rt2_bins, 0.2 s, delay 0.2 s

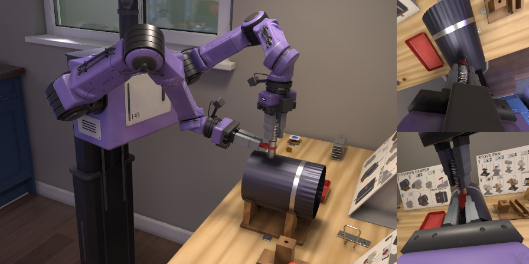R 469 86 231, 96 24 -17, 24 -97 0, 17. L 513 96 269, 1 0 -100, -36 -93 0, 25. Base. Camera 983 -859 686, -56 74 -37, 79 62 3

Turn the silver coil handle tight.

0 128 128 128 128 128 128 232 128 129 128 127 127 44 255 128 128 128
